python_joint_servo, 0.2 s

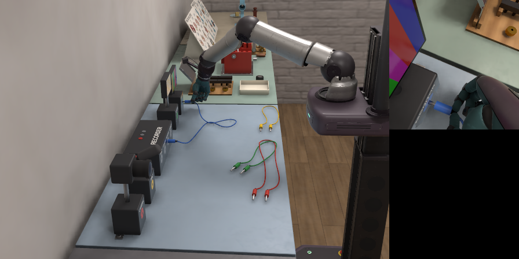R joints 23 72 -32 58 45 41 41, 627 -383 39, 34 43 -84, -1 -89 -46, 0, tips 17 37 105, 19 53 106, 6 43 69, -10 40 62, -21 40 56. Torso joints 803. Base. Camera 357 1635 864, 12 -90 -42, -99 -11 -4
arm.servo_j([0.394, 1.263, -0.555, 1.009, 0.794, 0.711, 0.710])
arm.gripper.move(0.000)
arm.move_thumb(0.017, 0.037, 0.105)
arm.move_index(0.019, 0.053, 0.106)
arm.move_middle(0.006, 0.043, 0.069)
arm.move_ring(-0.010, 0.040, 0.062)
arm.move_little(-0.021, 0.040, 0.056)
torso.move(0.803)
base.move(0.000, 0.000, 0.000)

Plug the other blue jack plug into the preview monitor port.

arm.servo_j([0.388, 1.291, -0.568, 0.940, 0.784, 0.741, 0.755])
arm.move_thumb(0.019, 0.051, 0.098)
arm.move_index(0.022, 0.040, 0.099)
arm.move_middle(0.006, 0.043, 0.066)
arm.move_ring(-0.010, 0.040, 0.059)
arm.move_little(-0.021, 0.039, 0.055)
